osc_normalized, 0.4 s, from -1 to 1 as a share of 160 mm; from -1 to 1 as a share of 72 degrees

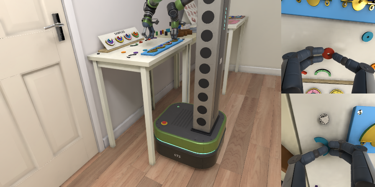R 229 -258 805, 0 0 -100, -12 99 0, 1, tips 0 -9 129, 12 9 132, -12 9 132. L 323 -2 850, 0 0 -100, 1 100 0, 19, tips 0 18 129, 12 -18 131, -12 -18 131. Base. Camera -400 1168 1087, 53 -73 -44, -83 -55 -9

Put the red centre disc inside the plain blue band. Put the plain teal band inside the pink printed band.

[-0.003, 0.002, 0.001, 0.000, 0.000, 0.000, 1.00, 0.000, 0.000, 0.000, 0.000, 0.000, 0.000, 0.000, 0.000, 0.000, -0.476, 0.252, -0.075, 0.000, 0.000, 0.000, 0.93, 0.000, 0.000, 0.000, 0.000, 0.000, 0.000, 0.000, 0.000, 0.000, 0.000, 0.000, 0.000]
